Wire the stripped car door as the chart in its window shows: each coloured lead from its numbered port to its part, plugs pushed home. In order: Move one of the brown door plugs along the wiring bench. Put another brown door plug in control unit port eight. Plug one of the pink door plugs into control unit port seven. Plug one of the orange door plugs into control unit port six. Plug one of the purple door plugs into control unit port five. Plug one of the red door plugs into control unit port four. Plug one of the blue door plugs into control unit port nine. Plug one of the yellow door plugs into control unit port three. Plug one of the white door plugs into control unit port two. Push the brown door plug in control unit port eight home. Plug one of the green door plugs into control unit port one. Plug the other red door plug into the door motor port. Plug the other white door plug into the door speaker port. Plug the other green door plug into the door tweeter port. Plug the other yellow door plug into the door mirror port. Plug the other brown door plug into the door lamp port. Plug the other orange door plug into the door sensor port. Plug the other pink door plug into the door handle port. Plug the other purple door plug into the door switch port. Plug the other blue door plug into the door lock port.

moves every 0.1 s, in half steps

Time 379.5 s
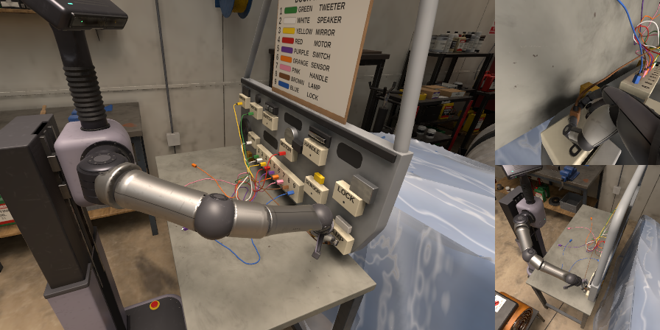C529 R572652402576565504459542581004t517528589i517550592m505538553r492536547e488588353

R490488501t499498500i499501500
R477478500t499497500i498503500e487484468
R455456493t500496501i499504500e477470446
R430438485t499493501i499508499m500499502r500499502e462460425
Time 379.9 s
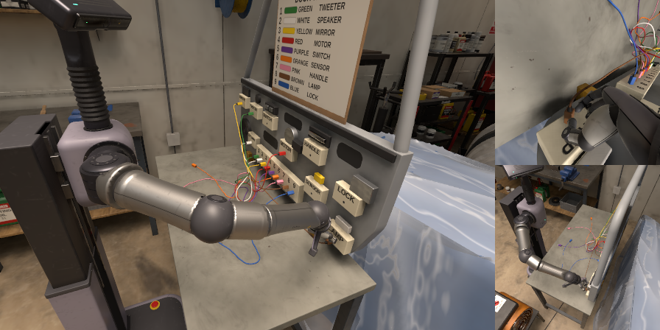C529 R568648401576565504460542581009t516524590i515554593m505538553r492536547e486585348

R410422474t499495501m500500505r500499504
R402412466i499504499m500500505r500499505
R403400463t499499500m500500505r500499505
R408390466m500500504r500499504
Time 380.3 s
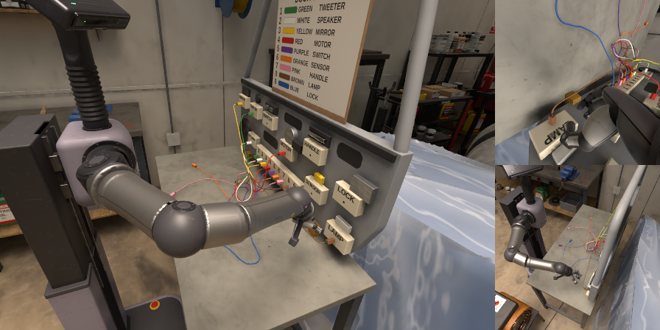C529 R553633395576564504460542581016t515520590i514559592m505537559r492534553e476578333

R418386470m500499504
R424392472
R440410477r500500501
R454432483
